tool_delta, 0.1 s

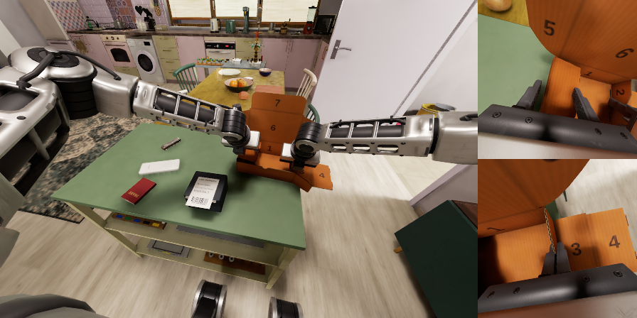R 200 417 414, 12 90 42, 96 0 -27, 2. L 27 361 451, 20 78 59, 96 -6 -26, 60. Base. Camera 434, 0 68 73, 100 0 0

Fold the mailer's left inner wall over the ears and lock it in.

R491501517500499500498 L496486506502498501499 B500500500
